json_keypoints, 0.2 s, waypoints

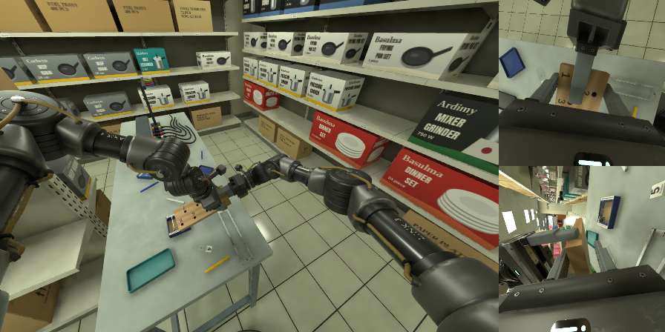R 550 130 995, -41 87 -27, 39 -10 -91, 45. L 545 119 1002, 46 -25 -85, -82 -48 -31, 80. Base. Camera 136 1 1486, 78 1 -63, 1 -100 0
{"right": {"points": [598.9, 25.7, 1026.9, 536.9, 133.5, 1024.4, 562.5, 127.2, 965.0]}, "left": {"points": [489.1, 148.4, 1104.6, 503.7, 95.0, 987.0, 585.8, 142.8, 1017.9]}, "base": [0.0, 0.0, 0.000]}

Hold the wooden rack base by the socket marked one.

{"right": {"points": [597.4, 27.4, 1025.9, 535.4, 135.2, 1023.7, 561.0, 129.0, 964.2]}, "left": {"points": [488.9, 147.8, 1105.4, 507.6, 97.4, 989.1, 581.3, 140.2, 1017.0]}, "base": [0.2, 0.0, 0.001]}
